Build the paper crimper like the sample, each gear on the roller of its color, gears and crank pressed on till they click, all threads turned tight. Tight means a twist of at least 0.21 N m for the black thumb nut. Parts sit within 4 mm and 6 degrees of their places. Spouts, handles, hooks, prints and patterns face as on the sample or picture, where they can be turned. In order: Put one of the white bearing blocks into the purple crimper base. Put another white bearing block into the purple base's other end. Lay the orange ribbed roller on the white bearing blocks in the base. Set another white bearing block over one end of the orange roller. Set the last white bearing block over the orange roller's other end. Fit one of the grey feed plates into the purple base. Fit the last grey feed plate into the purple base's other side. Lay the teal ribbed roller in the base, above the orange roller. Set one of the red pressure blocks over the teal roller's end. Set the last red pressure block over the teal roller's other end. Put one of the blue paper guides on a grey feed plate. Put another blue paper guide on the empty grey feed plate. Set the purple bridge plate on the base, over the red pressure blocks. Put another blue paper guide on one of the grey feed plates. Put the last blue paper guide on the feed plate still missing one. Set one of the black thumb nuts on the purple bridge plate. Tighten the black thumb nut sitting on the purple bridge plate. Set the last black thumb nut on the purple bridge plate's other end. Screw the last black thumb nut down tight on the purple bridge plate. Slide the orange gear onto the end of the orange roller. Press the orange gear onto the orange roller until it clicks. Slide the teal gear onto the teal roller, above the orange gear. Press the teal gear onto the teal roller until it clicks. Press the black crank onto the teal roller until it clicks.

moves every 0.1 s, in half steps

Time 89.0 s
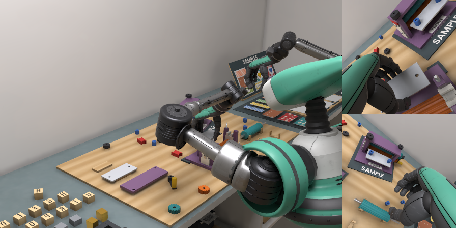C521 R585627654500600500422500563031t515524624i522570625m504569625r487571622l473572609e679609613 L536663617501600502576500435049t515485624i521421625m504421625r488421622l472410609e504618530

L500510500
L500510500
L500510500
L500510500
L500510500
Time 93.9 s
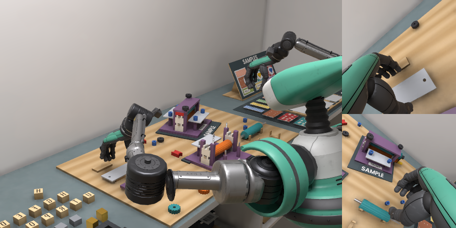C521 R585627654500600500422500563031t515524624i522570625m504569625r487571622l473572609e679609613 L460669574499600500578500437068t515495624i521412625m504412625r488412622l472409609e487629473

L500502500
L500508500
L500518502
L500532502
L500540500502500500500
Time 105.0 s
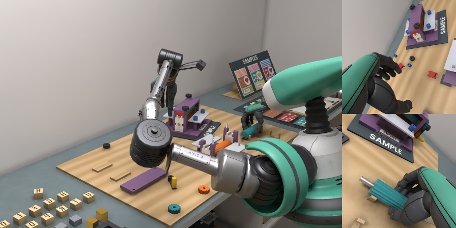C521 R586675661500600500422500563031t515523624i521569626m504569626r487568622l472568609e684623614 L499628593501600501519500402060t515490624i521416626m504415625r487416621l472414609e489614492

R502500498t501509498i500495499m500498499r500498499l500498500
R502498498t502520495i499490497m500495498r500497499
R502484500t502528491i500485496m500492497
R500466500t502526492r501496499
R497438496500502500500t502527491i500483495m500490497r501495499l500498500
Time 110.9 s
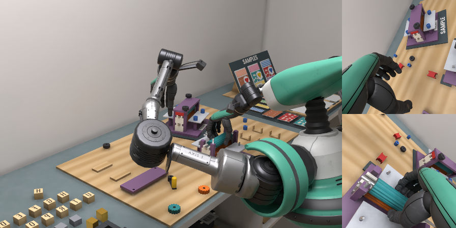C521 R546663607502600502421500561043t515518624i521576626m504576626r487575622l473576609e646602617 L499628593501600501519500402060t515490624i521416626m504415625r487416621l472414609e489614492

R500498500
R500486500e499490494
R500470500e502484491
R502446502e510480490
R507432507
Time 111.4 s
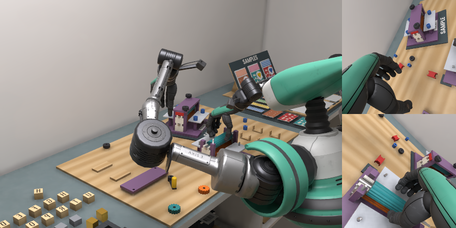C521 R546657607502600502421500561045t515517624i521577626m504577626r487576622l473579609e647599616 L499628593501600501519500402060t515490624i521416626m504415625r487416621l472414609e489614492

R524432526
R540444547498502500500
R555454568
R561460577e569518500
R564464581e567518496
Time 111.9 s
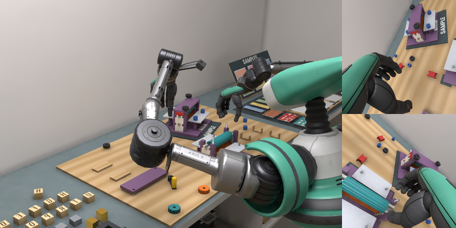C521 R557643619501600501421500562045t515517624i521577626m504577626r487576622l473579609e660601615 L499628593501600501519500402060t515490624i521416626m504415625r487416621l472414609e489615492

R564464581500502500500e562520495
R564464581e555524497
R564464581500502500500e548524496
R564466581e540518494
R563466579500502500500
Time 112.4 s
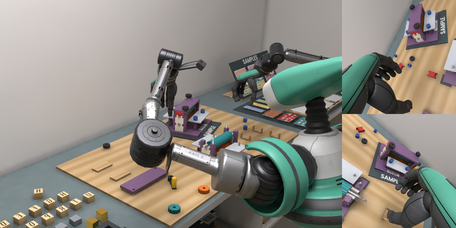C521 R573634639501600500422500562045t515517624i521577626m504577626r487576622l473579609e674606614 L499628593501600501519501402060t515490624i521416626m504415625r487416621l472414609e489614492

R558468572
R550470563500502500500
R538478547
R525486532
R511492516500500500500
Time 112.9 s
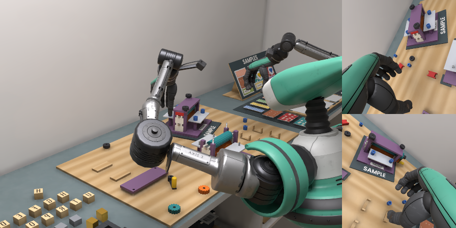C521 R585628653500600500422500563045t515517624i521577626m504577626r487576622l473579609e679609613 L499628593501600501519500402060t515490624i521416626m504415625r487416621l472414609e489614492

hold
hold
hold
B500504497
R502500500 B502516490
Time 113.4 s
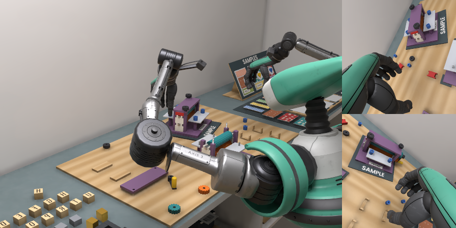C521 R585628654500600500423500563045t515517624i521577626m504577626r487576622l473579609e679609613 L499628593500600500519500402060t515490624i521416626m504415625r487416621l472414609e489614492

B504532479
B507547470
L489502494 B508554465
B508554465
B506545470
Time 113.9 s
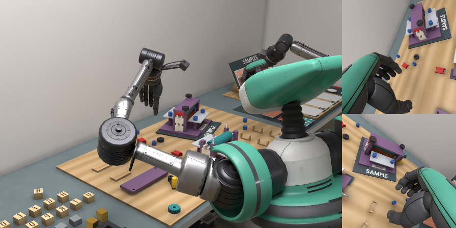C521 R579627645501600500430500571045t515517624i521577626m504577626r487576622l473579609e670610596 L487628594501600501508501400060t515490624i521416626m504415625r487416621l472414609e469614495

B504531479
B502513490
hold
hold
R504500501
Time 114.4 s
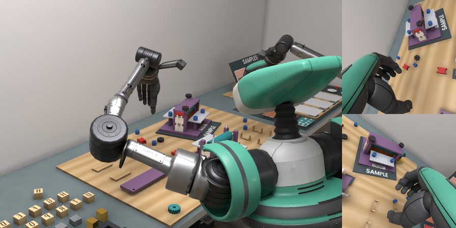C521 R580628644500600500432500573045t515517624i521577626m504577626r487576622l473579609e667610590 L486628595500600500505500400060t515490624i521416626m504415625r487416621l472414609e462614497

hold
hold
hold
hold
hold
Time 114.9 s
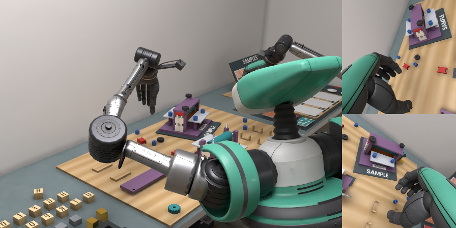C521 R579628644500600500432500573045t515517624i521577626m504577626r487576622l473579609e666610590 L485628595501600501506500400060t515490624i521416626m504415625r487416621l472414609e462614497

hold
hold
L505510503500506500500t500494500i500505500m500505500r500506500l500506500
L514522507500512500500t500489500i500511500m500511500r500511500
L524540516500520500500t500496500i500501500m500501500r500505500
L531554522500528500500t500492499i500503499m501501500r500504500l500504500
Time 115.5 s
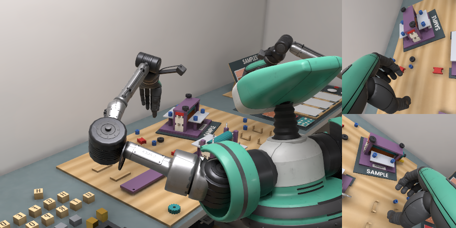C521 R579627644500600500432500573045t515517624i521577626m504577626r487576622l473579609e667610590 L489634597501600500495500400047t515483624i521422626m504421625r487424622l472420609e462616498

L536566527500536500500t500498500i500504500m500503500r500502500l500505500
L541572530500540500500t500497500i500505500m500505500
L543574532500540500500i500503500m500505500e505526532
L543574532502540500500t500497500i500501500m501500500
L541574530502540500500t500492499i500504499m500501500
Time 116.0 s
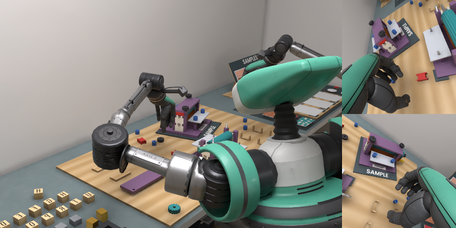C521 R579628644500600500432500573045t515517624i521577626m504577626r487576622l473579609e667610590 L499652605500600500461500408037t515479624i521427625m504425625r487426622l472425609e462624505

L541574530500540500500t500499500i500501500
L539568529500538500500t500502500m500502500
L536562525500534500500
L528546519502524500500i500499500
L519532512502516500500
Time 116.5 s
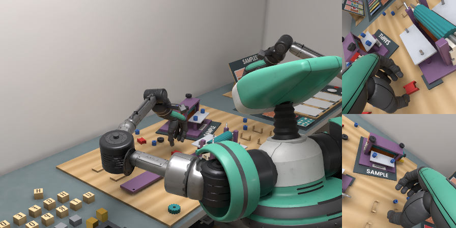C521 R579628644500600500432500573045t515517624i521577626m504577626r487576622l473579609e667610590 L508668612500600500437500422036t515479624i521428625m504427625r487426622l472425609e466632515

L509514504502508500500
hold
hold
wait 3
L498500500
hold
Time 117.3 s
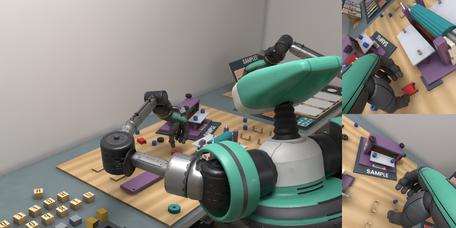C521 R579628644500600500432500573045t515517624i521577626m504577626r487576622l473579609e667610590 L508669612500600501435501424037t515479624i521427625m504427625r487426622l472425609e466633516

hold
hold
L502508498e500496500
L502520500498502500500
L502532500
L502540500t500498500i500502500m500502500r500503500l500503500
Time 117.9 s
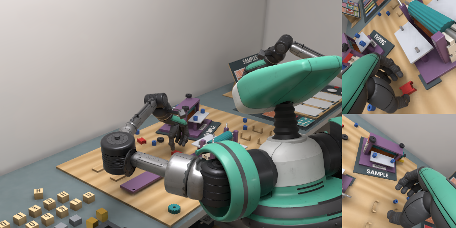C521 R579627644500600500432500573045t515517624i521577626m504577626r487576622l473579609e667609590 L508673612500600500435500424037t515479624i521427625m504427625r487426622l472425609e467634516

L500538500t500492500i500508500m500508500r500508500l500509500
L500528498t500499500i500501500m499500500r500506500l500505500
L500514498t500494499i500502500m500501500r500505500l500504500
Lt500498500i500503500m500503500r500503500l500503500
L500500500t500497500r500504500l500504500
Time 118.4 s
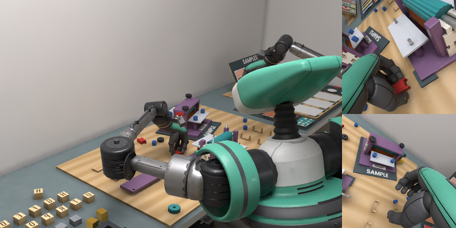C521 R579628644500600500432500573045t515517624i521577626m504577626r487576622l473579609e667609590 L508679612500600500435500424026t515473624i521432625m504431625r487434622l472432609e466637516

Lt500498501i500505500m500505500
Lt500497500i500504500m500504500
Lt499500500i500501500m500499500
Lt500495498i500502499m500500499r500503500l500503500
Lt501489497i500505498m500502499
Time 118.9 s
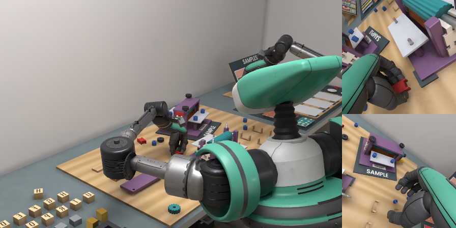C521 R579628644500600500432500573045t515517624i521577626m504577626r487576622l473579609e667609590 L508679612500600500435500424021t515472624i521436625m504435625r487437622l472436609e466637516

Lt502486496i500506498
Lt501488497i500507498m500503499
Li499508498m500504499r500502500l501501500
Lm500505499
hold
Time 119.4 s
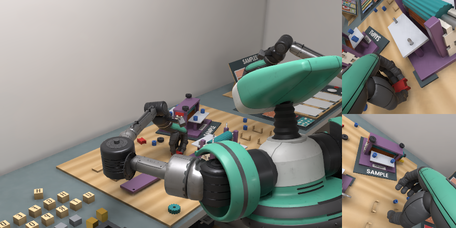C521 R579628644500600500432500573045t515517624i521577626m504577626r487576622l473579609e667609590 L508679612500600500435500424019t515470624i521436625m504436625r487440622l473438609e466637516

L500496500t501488497l500501500
L500484500
L502468498
L509446494
L518430486e497464495
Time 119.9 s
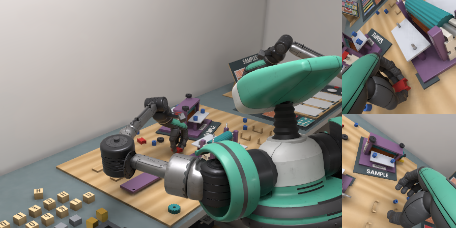C521 R579628644500600500432500573045t515517624i521577626m504577626r487576622l473579609e667609590 L509673611500600500435500424018t515470624i521436625m504436625r487441622l473439609e466635516

L536420474500498500500
L552420463
L562420456500498500500
L564422454
L564426452500498500500
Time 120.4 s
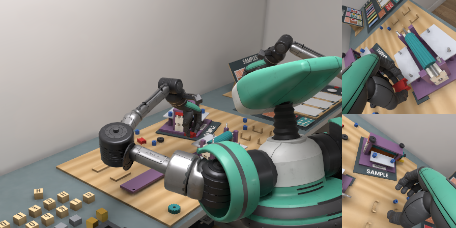C521 R579627644500600500432500573045t515517624i521577626m504577626r487576622l473579609e666610590 L522653602500600500436500423018t515470624i521436625m504436625r487441622l473439609e466625514

L564432454500498500500e505460495
L559450457500498500500
L552472463
L534512475
L514542491500500500500
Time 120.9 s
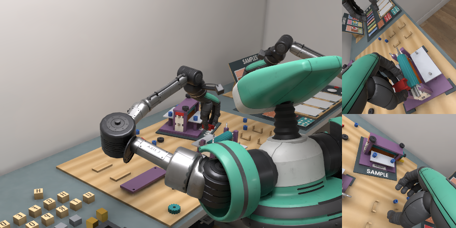C521 R580628644500600500432500573045t515517624i521577626m504577626r487576622l473579609e667609590 L535644592499600501437500423018t515470624i521436625m504436625r487441622l473439609e467619513

L502552498
L500540500
L500522500
L500508500
hold
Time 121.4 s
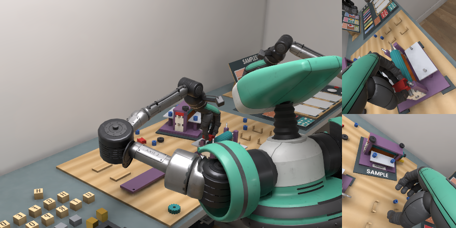C521 R579627644500600500432500573045t515517624i521577626m504577626r487576622l473579609e667609590 L535652592500600501437500422018t515470624i521436625m504436625r487441622l473439609e465623512

hold
L500500498500500498500
L497504496501500494500
L497508496
L500510498
L500512500
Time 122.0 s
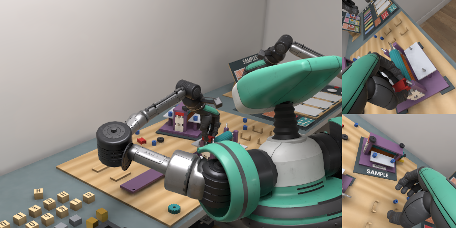C521 R579628644500600500432500573045t515517624i521577626m504577626r487576622l473579609e667609590 L535654592502600501437502423018t515470624i521436625m504436625r487441622l473439609e465625511

L500512500e500498498
L500510500t500494499i500504499m500502499
L500508500t499500500i500501500m500501500
L500508498t500501500i500499500m500499500r500499500l500499500
Lt500501500i500498500m500498500r500498500l500498500
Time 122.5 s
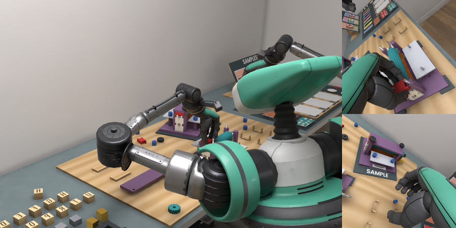C521 R579628644500600500432500573045t515517624i521577626m504577626r487576622l473579609e667609590 L535656592502600501437502423021t515471624i521435625m504435625r487441622l473439609e464625511

Lt500502500i500498500m500497500r500497500l500497500
Lt500503500i500497500m500496500r500496500l500496500
Lt500505500i500495500m500494500r500490500l500491500
Li500496500m500493501r500491500l500490500
Ll500493500
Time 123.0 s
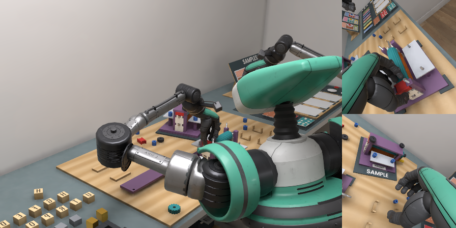C521 R579628644500600500432500573045t515517624i521577626m504577626r487576622l473579609e667609590 L535656592502600501437502422031t515476624i521430625m504430625r487431622l472430609e464625510

R504500501 L500496500m500496501
R516500507500504500500 L500482500
R534498515500508500500 L498466502t500503500i500498500m500497500r501498500l500498500
R556496525500512500500 L490450510500502500500m500500499
R572498532500516500500 L475454519503504504500m500501500l500498500
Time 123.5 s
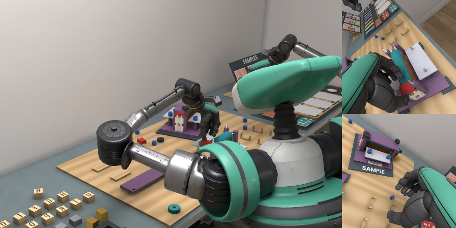C521 R586627647500600500435500576045t515517624i521577626m504577626r487576622l473579609e669611589 L534651593502600501437502423036t515478624i521428625m504426625r488427622l472426609e465623511

R579500535500516500500 L456480534505506505500
R572500534500516500500 L438510546508510509500e501506504
R554498526500512500500 L425528554510512508500
R534498515500508498500 L420530557510512510500
R515498505 L416534558510510510500
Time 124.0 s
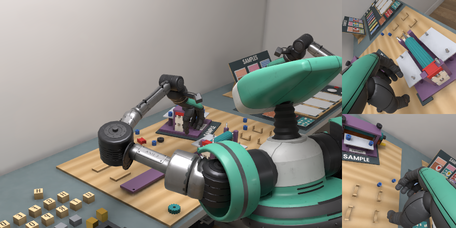C521 R601627654500600499445500583045t515517624i521577626m504577626r487576622l473579609e675615586 L518652605496600507430503429037t515479624i521427625m504427626r488427622l472425609e465626513

L416532560511512512500
L418534560513512512500
L420532559512512510500e511514522
L418532560510512510500
L416532560511512512500
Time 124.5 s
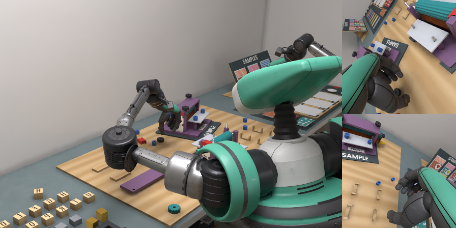C521 R602627654500600499445501584045t515517624i521577626m504577626r487576622l473579609e675615586 L497660620489598517423502436037t515479624i521427625m504427626r488427622l472425609e468630519

L418534558511512512500
L422532557512510510500
L427528554510510510500
L440524545508508509500
L457516531507506507500
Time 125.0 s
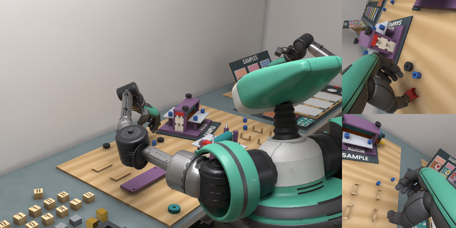C521 R602627654500600499445501584045t515517624i521577626m504577626r487576622l473579609e675615586 L478668635483595526417501444037t515479624i521427625m504427626r488427622l472425609e477634530

L473510520505504505500
L488502509
hold
hold
hold
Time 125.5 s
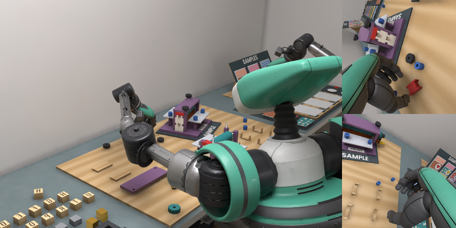C521 R602627654500600499445501584045t515517624i521577626m504577626r487576622l473579609e675615586 L474669637482594529416500446037t515479624i521427625m504427626r488427622l472425609e480634533

L498508498
L498518500502502502500
L500532500
L500538500t500497500i500503500m500504500r500503500l500503500
L500536498t500491500i500509500m500509500r500506500l500508500e495510497
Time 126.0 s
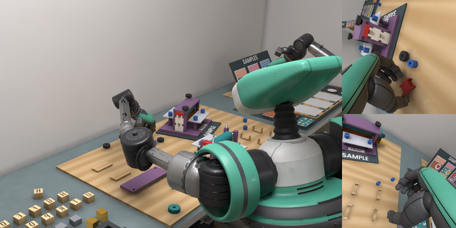C521 R602627654500600499445501584045t515517624i521577626m504577626r487576622l473579609e675615586 L474676638481594530416500446034t515478624i521429626m504429626r488428622l472426609e479637533

L500526500t500498500i500502500m500501500r500506500l500506500
R500498500 L500512500t501493499i500504499m500502499r500507500l500506500
L502504500t500498500i500504500m500505500r500504500
Lt500497500m500505500r500504500l500504500
Lt500498500i500504500m500505500
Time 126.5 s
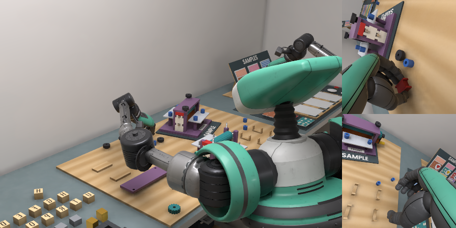C521 R602627654500600499445501584045t515517624i521577626m504577626r487576622l473579609e675615586 L474678638481594530416500446021t515472624i521436626m504436626r488437622l472435609e479638532

Li500501499m500501499r500504500l500504500
Lt501493498i500503499m500501499r500504500l500504500
L498498498t501487496i500506498m500502498
L498486498t501488497m500503499
L502470500t500492498
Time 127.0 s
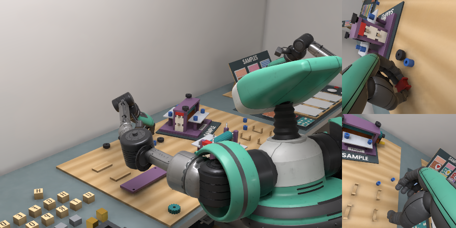C521 R602627654500600499445501584045t515517624i521577626m504577626r487576622l473579609e675615586 L474677637481594530416500446019t516469623i521436625m504436625r488441622l472439609e479638532

L514450499500498500500t500494499i500506499
L532438495
L557440488500494500500
L580454483500492500500t500491498i500506498m500504499r500501500l500501500
L596462480500490500500e478478474
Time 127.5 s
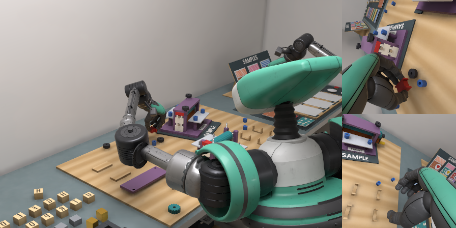C521 R602627654500600499445501584045t515517624i521577626m504577626r487576622l473579609e675615586 L487664635480594529418500442019t515471624i521437625m504436625r488442622l472440609e475633529

L602464481500490500500t501490497
L604464480500488500500t501488497i500507498r500501500
L604464480500488498500t501487496m501505498
L602464481500490498500t501486496i499508498
L602464481498490498500e515464511
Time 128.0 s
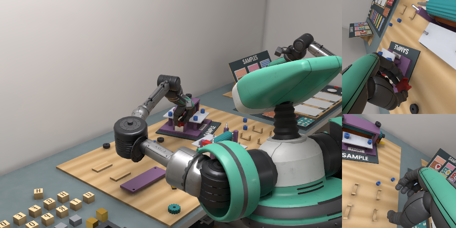C521 R602627654500600499445501584045t515517624i521577626m504577626r487576622l473579609e675615586 L513655630477594527424500435018t515470624i521437625m504436625r488443622l472440609e474627527

Re503496495 L602464481498490498500t501489497i499507498m500504499e519460514
L604464480500488500500t501488497i500508498m500505499
L602464481500488500500t501491498i500506498m500504499
L602464479500490500500
L602464481500490498500
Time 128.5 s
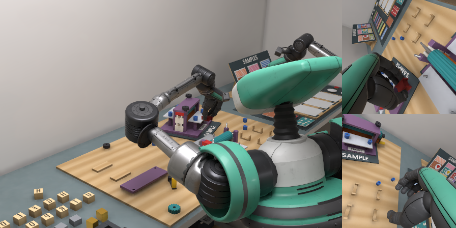C521 R602627654500600499445501584045t515517624i521577626m504577626r487576622l473579609e675615586 L539646625475594524431500428019t515470624i521437625m504436626r488443622l472440609e481617532

L600466481500490500500e548456527
L594472482500490500500
L580486483500490500500
L553518489
L527546494
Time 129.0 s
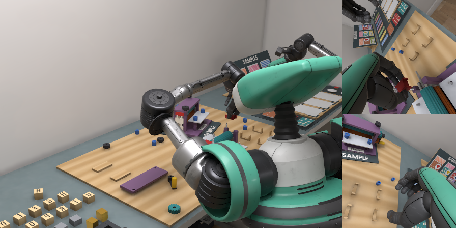C521 R602627654500600499445501584045t515517624i521577626m504577626r487576622l473579609e675615586 L558645621473594522436500423019t515470624i521437625m504437626r488443622l472440609e492610538

L508554498
L502542500
L502520500
L502506498
hold
